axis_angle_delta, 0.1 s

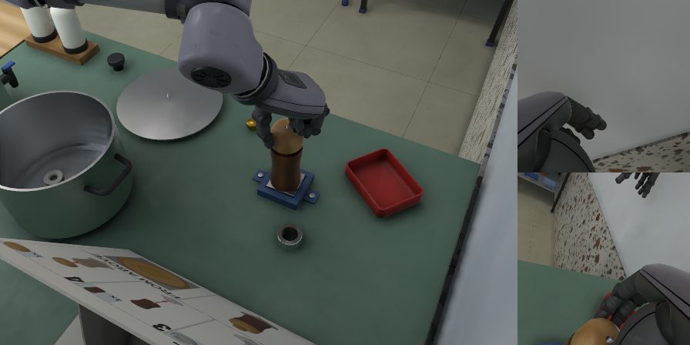R 371 -318 131, 0 0 -100, 81 59 0, 43, tips 14 16 124, 23 74 125, 5 73 125, -11 40 63, -27 38 57. L 637 -18 204, 0 0 -100, -100 0 0, 96, tips 15 12 123, 26 -105 124, 5 -106 125, -16 -106 122, -40 -102 103. Base. Camera 411 -810 644, -11 62 -78, 99 15 -2

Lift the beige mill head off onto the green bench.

right position: 0.0 0.0 2.2; gripper: 2.8; thumb: 0.2 1.9 -0.3; index: -0.1 -1.0 -0.1; middle: 0.0 -0.8 -0.3; ring: 0.0 0.0 -0.2; little: 0.0 0.0 -0.2
left position: 0.0 0.0 0.0
base: 0.0 0.0 0.0
